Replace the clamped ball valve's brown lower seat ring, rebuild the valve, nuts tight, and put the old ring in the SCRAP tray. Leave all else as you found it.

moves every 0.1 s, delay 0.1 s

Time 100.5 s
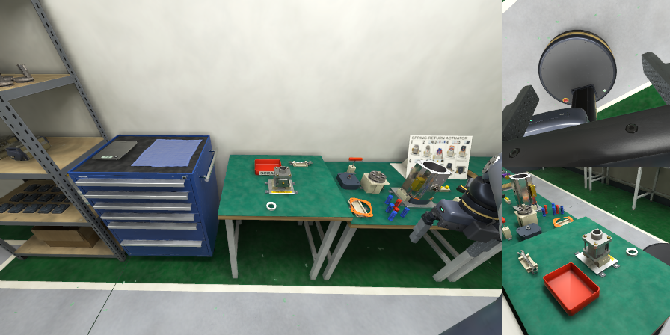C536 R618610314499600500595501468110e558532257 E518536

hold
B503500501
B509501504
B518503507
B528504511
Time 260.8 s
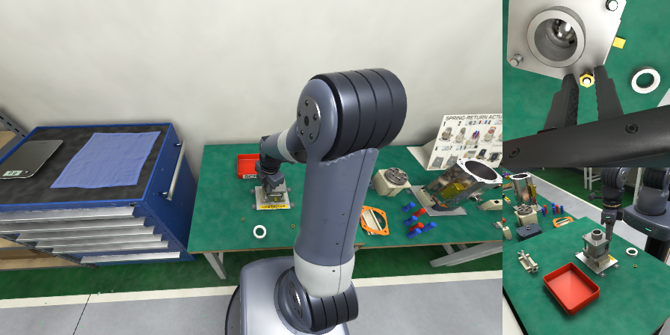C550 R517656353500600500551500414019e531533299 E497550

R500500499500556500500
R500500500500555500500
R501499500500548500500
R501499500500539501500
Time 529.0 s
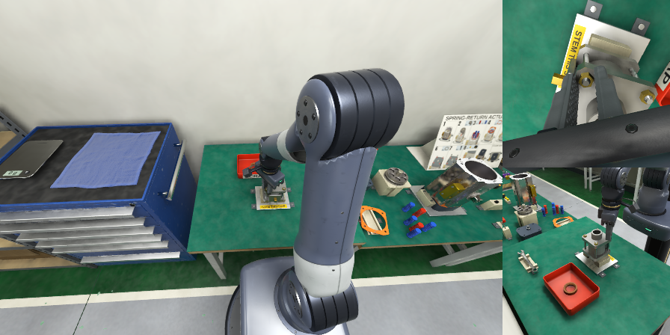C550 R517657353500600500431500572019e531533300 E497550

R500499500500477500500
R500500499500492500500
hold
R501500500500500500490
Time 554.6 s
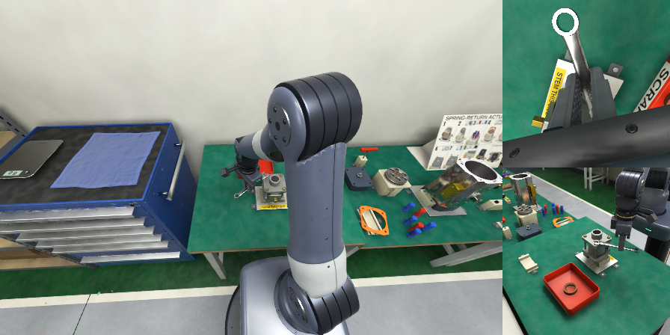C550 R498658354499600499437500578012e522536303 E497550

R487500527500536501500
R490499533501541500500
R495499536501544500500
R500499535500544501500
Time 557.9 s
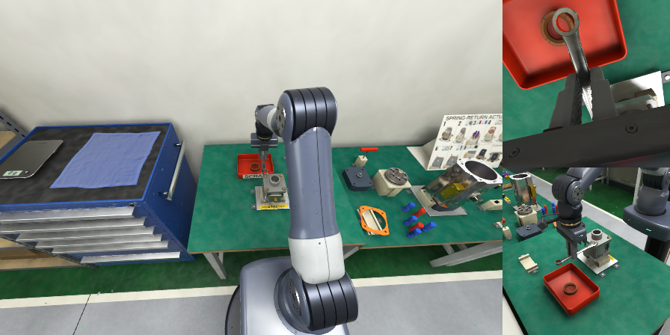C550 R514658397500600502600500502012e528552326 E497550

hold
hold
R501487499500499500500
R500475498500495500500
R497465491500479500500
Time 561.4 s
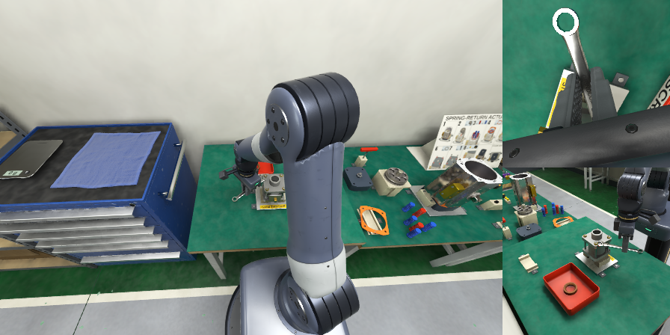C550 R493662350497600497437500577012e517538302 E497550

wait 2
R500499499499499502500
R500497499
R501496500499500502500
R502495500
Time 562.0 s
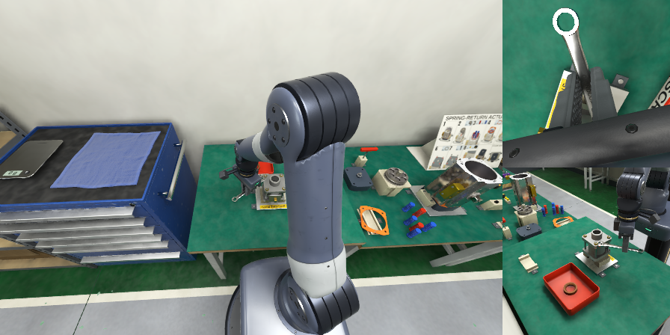C550 R496660351495600496435500576012e522536303 E497550

R502496501499500501500
R503498503
R504499505
R505499507
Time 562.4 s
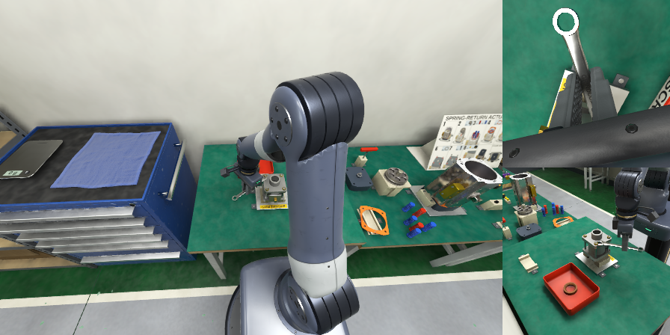C550 R493660350494600494437500577012e519538302 E497550

R506499508
R504500505
hold
hold
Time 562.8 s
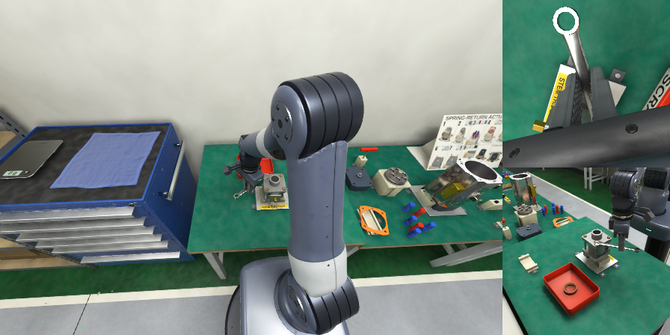C550 R498658354494600495436500577012e523536304 E497550

hold
R494499509501513500500
R488500519501527500500
R487500527500536500500
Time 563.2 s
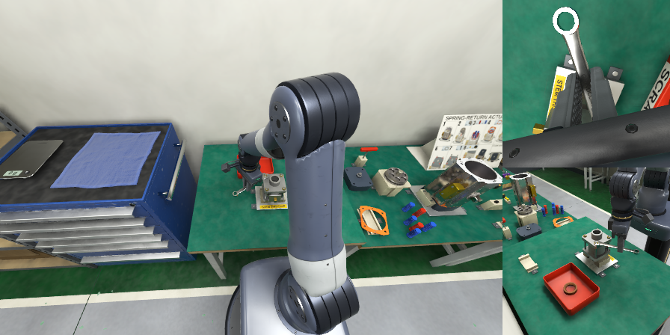C550 R493660355494600496448500585012e519539304 E497550

R489499533500541501500
R494499537501544502500
R500499539501545501500
R507499539501545501500
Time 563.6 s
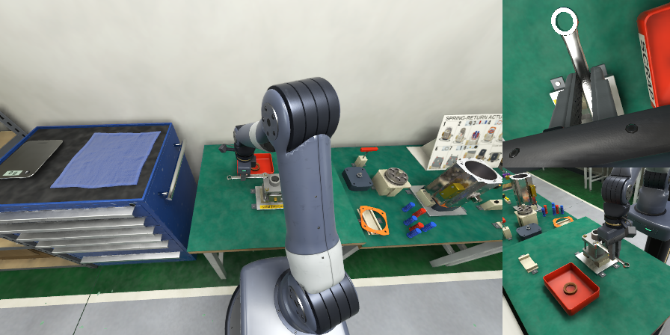C550 R489660369493600499506501600012e516543310 E497550

R513499538502545501500
R519499536502546500500
R525499533502546500500
R531499528502547500500
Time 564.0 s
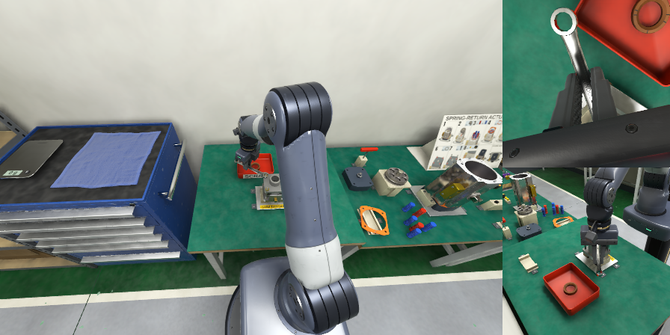C550 R494660383494600503565501576012e518548317 E497550

R535499524502546500500
R535499517502542499500
R532499511502536499500
R526499507502527499500
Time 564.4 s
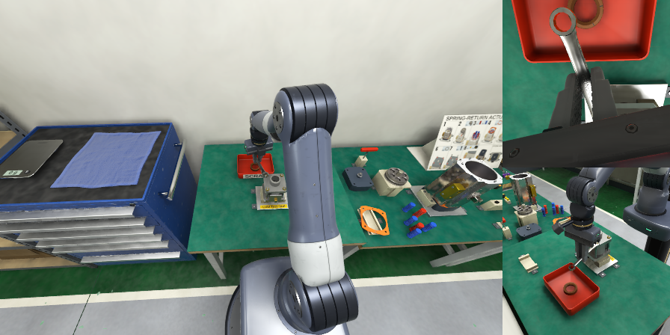C550 R509659392497600506597501526013e526548322 E497550

R521499504502519499500
R515499502502512498500
hold
R509499501
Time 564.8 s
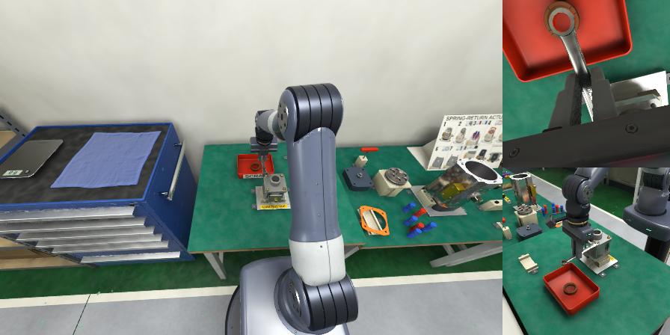C550 R514659394498600508600501506013e528548323 E497550

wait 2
R511499501501506499500
R513499501500508499500
R514499501500509498500
R514499501501509498500
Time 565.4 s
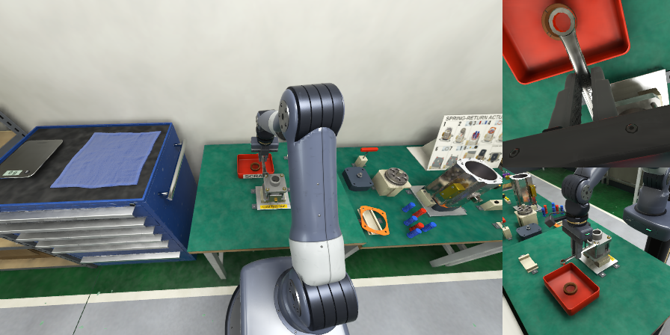C550 R515659394498600507600502502013e529548323 E497550

R514499500501510498500
R514499500501510498500
R514499500500509498500
R514499499500509498500
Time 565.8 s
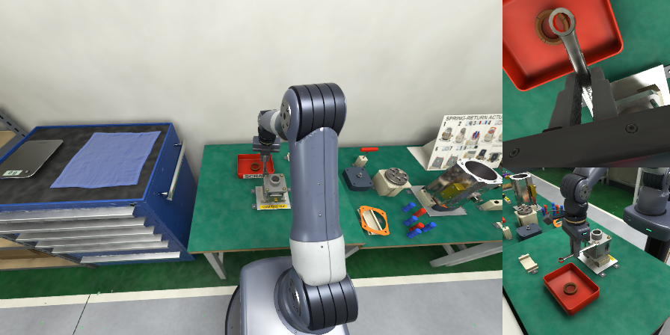C550 R517658394499600508600502493013e530548323 E497550

R515499499500510498500
R515499499500510498500
R515499498500510498500
R515499498500510498500
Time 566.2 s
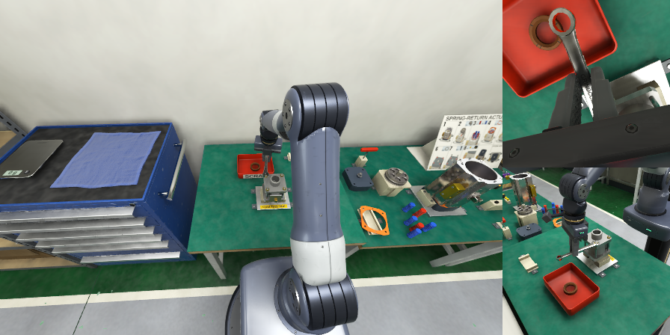C550 R519658394499600508599502484013e531547322 E497550

R514499498500509498500
R514499498500509498500
R515499497500510498500
R515499497500510498500
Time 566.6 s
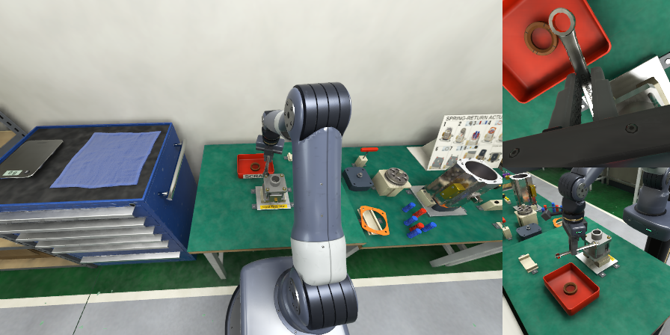C550 R521658393500600508597502476013e531547322 E497550

R515499497500510498500
R515499496500510497500
R515499496500510497500
R515499495500510498500
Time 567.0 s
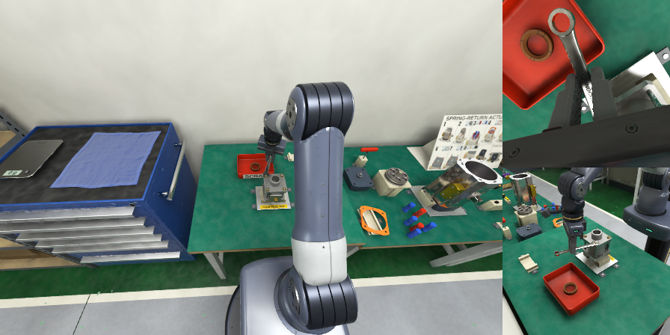C550 R523658393501600508594502467013e532547322 E497550

R515499495499510498500
R515499495499510498500
R515499494499510498500
R515499494499510498500
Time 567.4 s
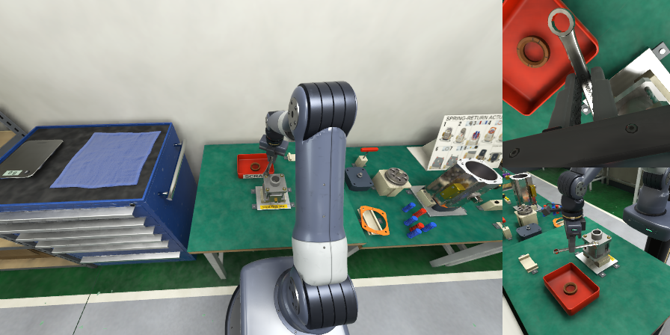C550 R525658392501600508591502459013e533546321 E497550

R515499494499509497500
R515499493499509497500
R516500492499510497500
R502499499500499500500
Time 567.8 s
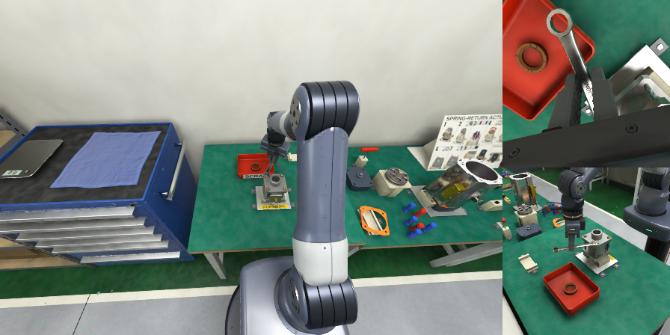C550 R526658392501600509587503452014e534546320 E497550

hold
hold
hold
hold
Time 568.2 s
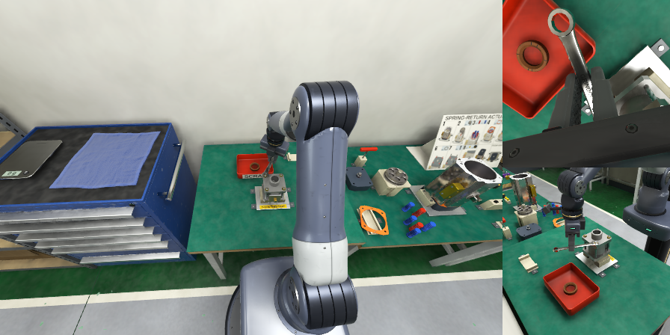C550 R525658392500600509589504454013e533546321 E497550

hold
R501499500499495498500
R499499501498488497500
R498499501499491497500
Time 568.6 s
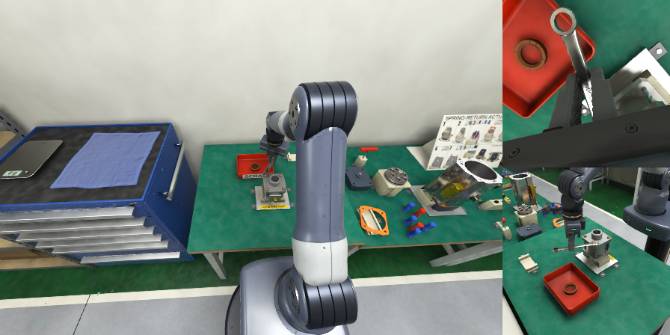C550 R525658392502600508592502460012e533546321 E497550

hold
R501499500500498500500
R502499501
R502498503
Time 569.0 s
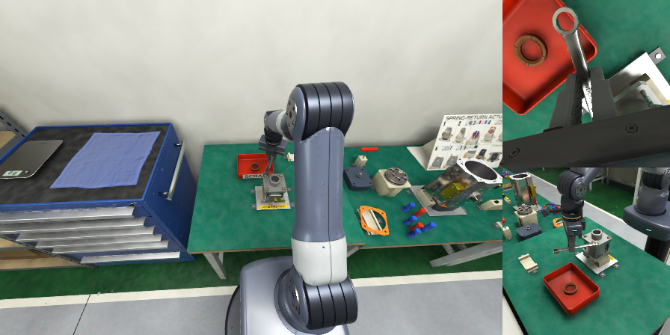C550 R524658393503600507594500465012e532547322 E497550

R502498505
R502499507
R502499506
R502498504
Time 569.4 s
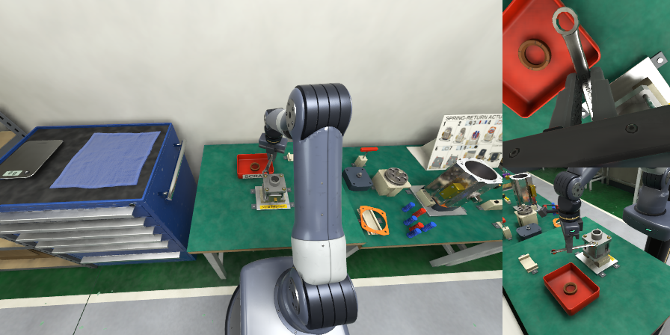C550 R524658395503600507594500465012e532548323 E497550

hold
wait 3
R500499499
R499499499
hold
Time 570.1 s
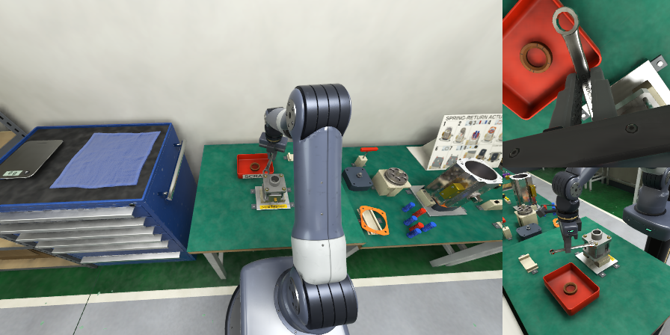C550 R525658396503600507594500466012e532549324 E497550

hold
hold
R501486498
R503475496500502500500
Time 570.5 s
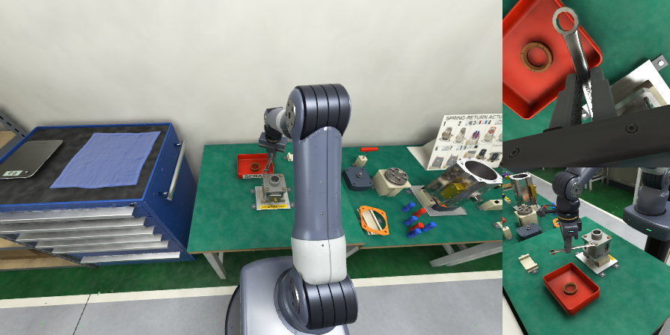C550 R524658396503600507594500466012e532549324 E497550

R515471487500510500500
R528476476499519500500
R538483468499522501500
R541492465500522501500
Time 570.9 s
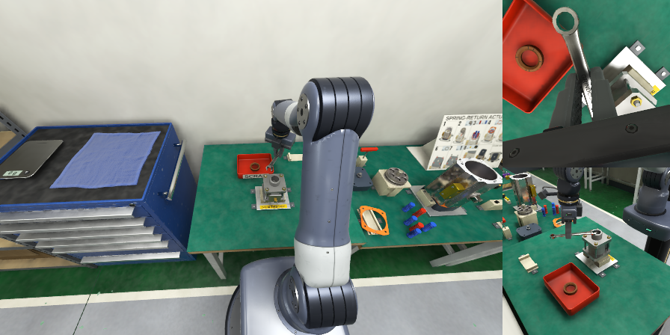C550 R532647389504600506586500448012e535542316 E497550

R542499464500522500500
R541503464500521499500
R538511467500522499500
R533520472500521500500
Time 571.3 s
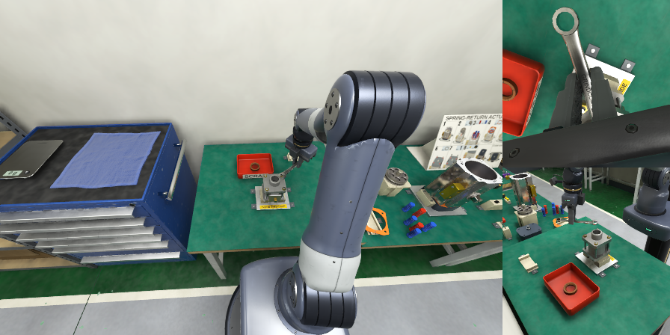C550 R550647375506600505564500424012e542536306 E497550

R519523484500513500500
R507523494
R501518500
R500512500
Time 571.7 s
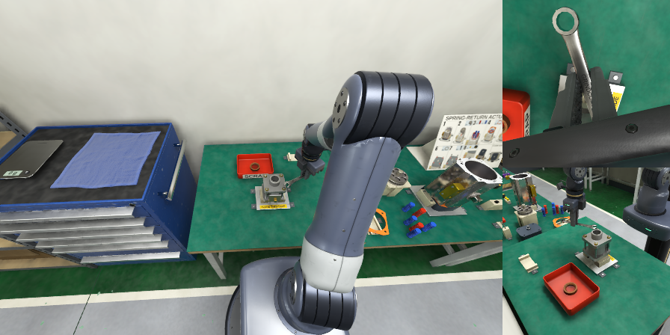C550 R557657369507600504551500414012e545536307 E497550

R500505500500500500500
hold
hold
hold
R500499500
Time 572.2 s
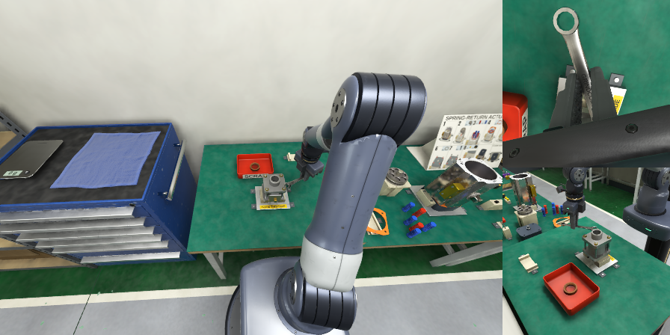C550 R557659369506600503551500414012e546538310 E497550

R500497499500500500500
R499497498
R499497498
R498498497
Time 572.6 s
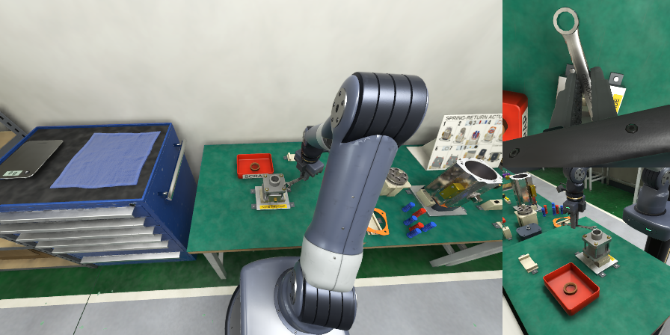C550 R557658369506600504551500414012e546538309 E497550

R497499496
R497499496
R497499496
R497499496
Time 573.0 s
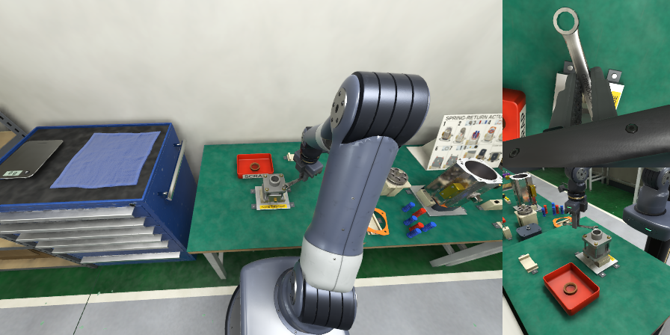C550 R556658367506600503551500414012e545537308 E497550

R497500496
hold
R499499499
hold
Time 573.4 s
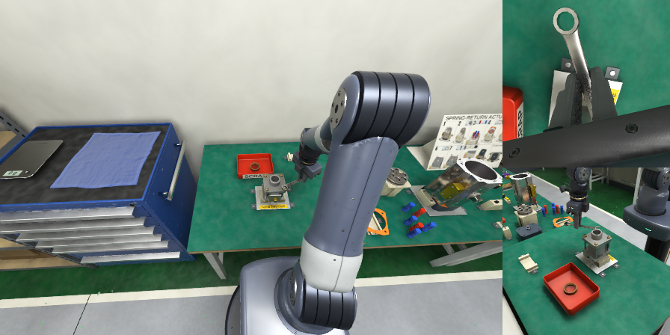C550 R555658366506600503551500414012e545537307 E497550

hold
R505500490500513500500
R509500479500527500500
R509500470500536500500
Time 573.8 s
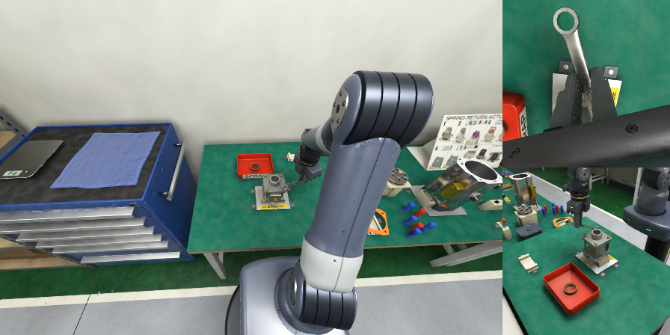C550 R556658364507600503539500408012e545536306 E497550

R506500465500541500500
R501500463500544500500
R495499463500544500500
R489499465500544500500
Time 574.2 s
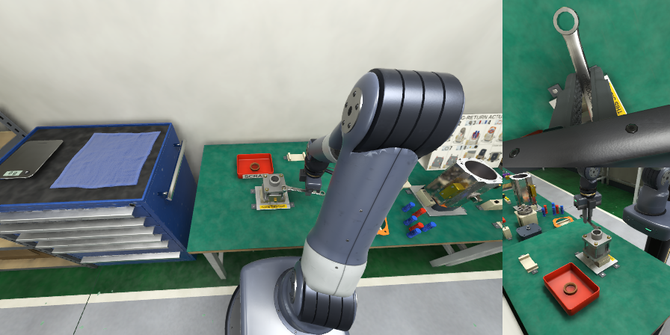C550 R558658349507600498478500402012e545533300 E497550

R483500467500544501500
R477500471500544501500
R474500475500544500500
R474499481500539500500
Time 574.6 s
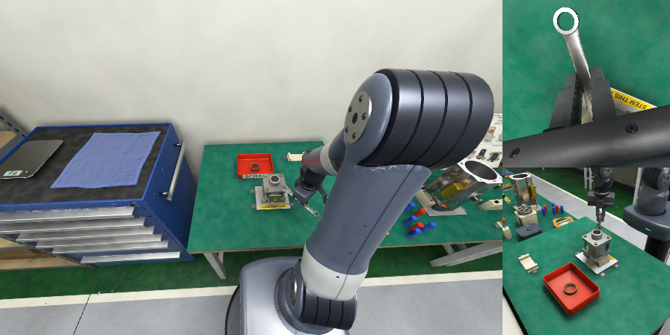C550 R546660334504600495422500437012e539531290 E497550

R477499487500532501500
R482500492500524501500
R488500496500516501500
R494499498500508500500
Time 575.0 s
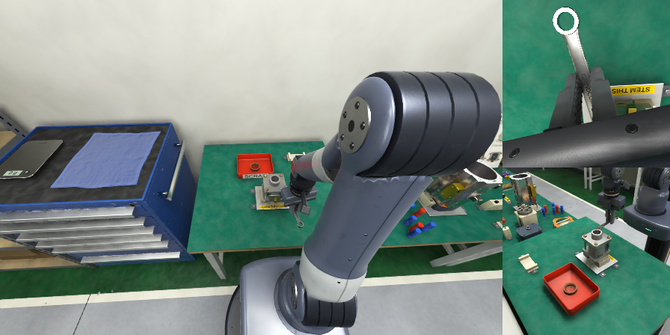C550 R537660329502600493403500476012e536530287 E497550

hold
R500500500
hold
hold
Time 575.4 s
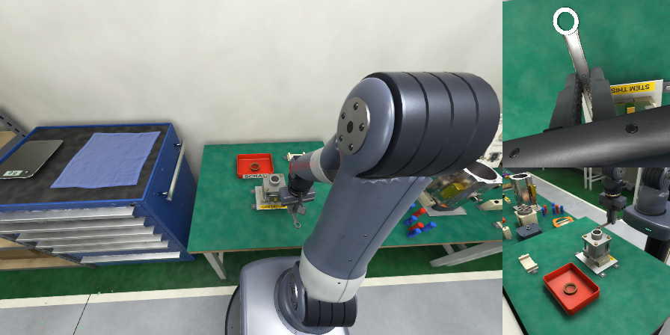C550 R536660328502600493402500480012e535530286 E497550

R501499499500501501500
R501499497
R502499495
R503498494
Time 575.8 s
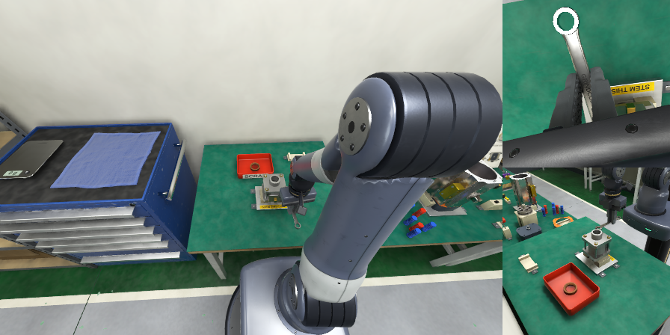C550 R536660328501600493402499481012e535530286 E497550

R504498493
R503499493
R502500495
hold
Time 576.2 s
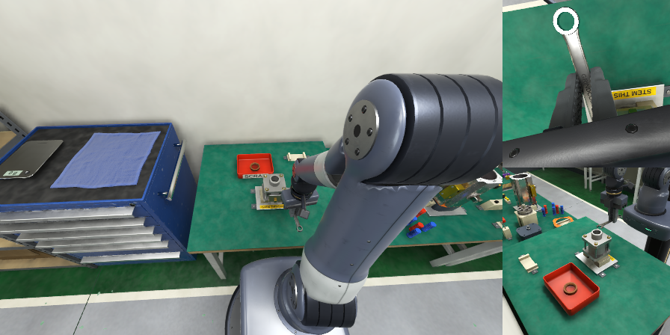C550 R537660325501600493402499481012e536529284 E497550

hold
R501499500
R501497500
R500488500
R501478502500497499500
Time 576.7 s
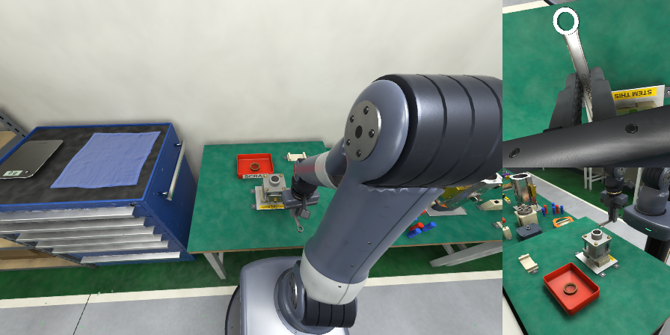C550 R538659325501600493402499481012e536529283 E497550

R505471511501479500500
R510471522502460501500
R514480535502450500500
R517491544501447499500
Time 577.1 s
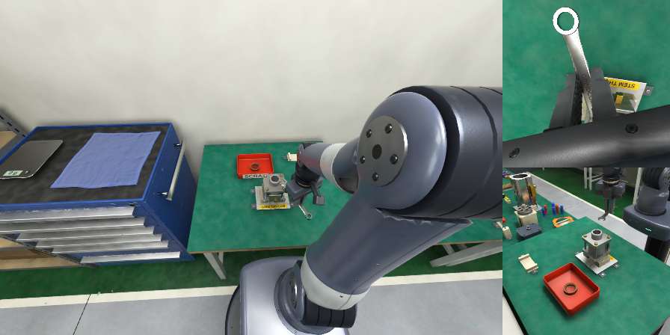C550 R540647332503600496417500444012e536528275 E497550

R520497549500446498500
R520499550501447498500
R519501548501447498500
R519504546500447497500
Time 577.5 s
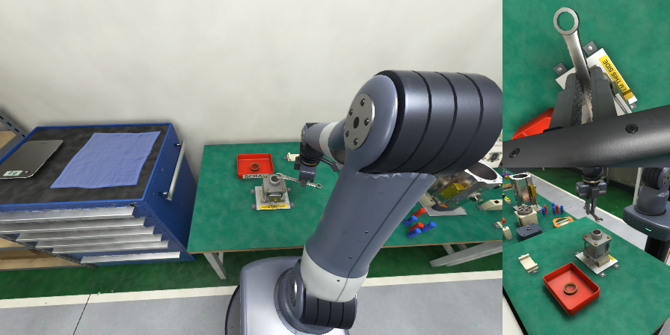C550 R552644354506600500483501401012e542529289 E497550

R516515538500450496500
R511526526500458496500
R505527512500475497500
R501522503500491499500
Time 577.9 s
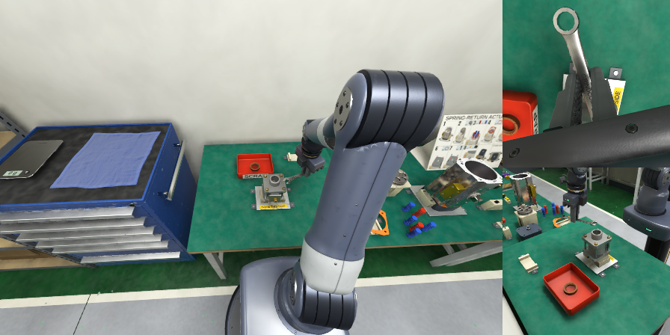C550 R557652369510599505548500412012e544534303 E497550

R500516499
R500512499
R500506499
hold
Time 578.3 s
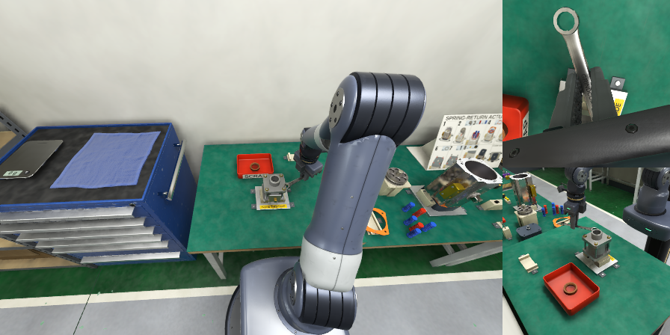C550 R558659369510599505551500414012e545537309 E497550

hold
R500501499
R500502499
hold
hold
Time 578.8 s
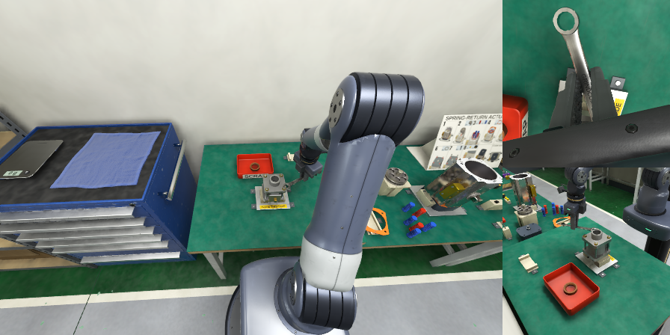C550 R557660369509599505551500414012e545538309 E497550

hold
R501500500
R501498500501500498500
R501496499
R500495499501500498500
R499496498
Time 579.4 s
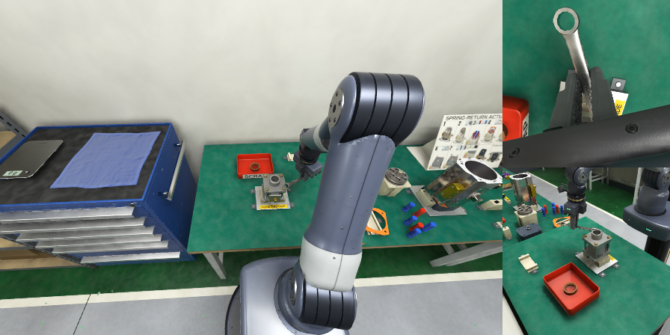C550 R558659369511599506551500414012e545537309 E497550

R497497497
R497499496
R496499494
R496499494
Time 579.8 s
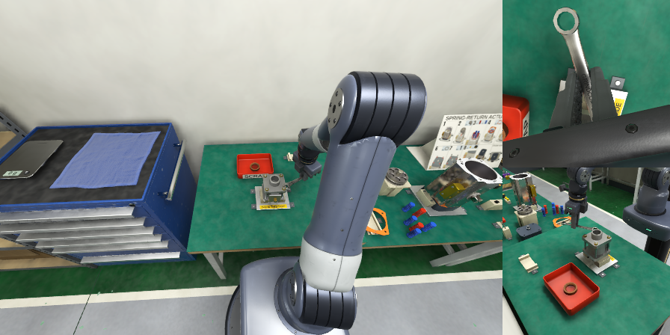C550 R557658368512599507550500414012e544537308 E497550

R496499495
R497499496
hold
hold
